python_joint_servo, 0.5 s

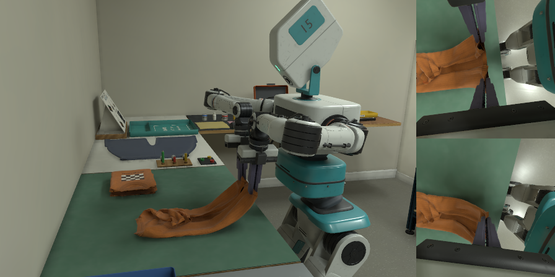R joints 97 33 -89 134 -85 82 12, 288 -58 936, 3 14 -99, -100 1 -3, 4. L joints 103 37 -94 135 97 -77 7, 291 72 935, 2 -15 -99, -100 1 -2, 5. Torso joints 332. Base. Camera 709 1150 1416, -22 -94 -25, -97 23 1
right.servo_j([1.699, 0.571, -1.550, 2.335, -1.484, 1.428, 0.205])
right.gripper.move(0.004)
left.servo_j([1.794, 0.640, -1.645, 2.354, 1.695, -1.340, 0.129])
left.gripper.move(0.005)
torso.move(0.332)
base.move(0.000, 0.000, 0.000)

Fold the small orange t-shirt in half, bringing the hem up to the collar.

right.servo_j([1.790, 0.585, -1.453, 2.297, -1.307, 1.474, 0.169])
right.gripper.move(0.000)
left.servo_j([1.872, 0.654, -1.535, 2.319, 1.877, -1.407, 0.093])
left.gripper.move(0.000)
torso.move(0.331)
